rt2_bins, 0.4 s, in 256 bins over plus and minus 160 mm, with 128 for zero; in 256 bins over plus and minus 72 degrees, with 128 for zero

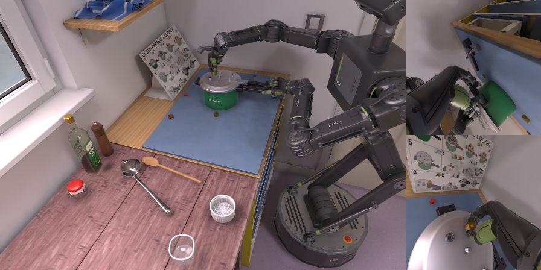R 590 -378 170, 0 0 -100, 26 -97 0, 18, tips 15 30 125, 24 64 125, 6 63 125, -10 43 56, -22 42 51. L 354 -235 115, 90 -32 -30, 40 88 27, 23, tips 15 -27 124, 24 -65 125, 6 -67 125, -10 -43 56, -22 -42 51. Base. Camera 649 896 877, 2 -74 -67, -100 4 -7

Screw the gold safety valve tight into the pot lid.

0 129 128 128 128 128 153 172 128 120 128 128 135 129 128 135 129 128 126 132 128 128 130 128 128 128 128 128 128 232 128 128 128 128 128 128 128 128 128 128 128 128 128 128 128 128 128 128
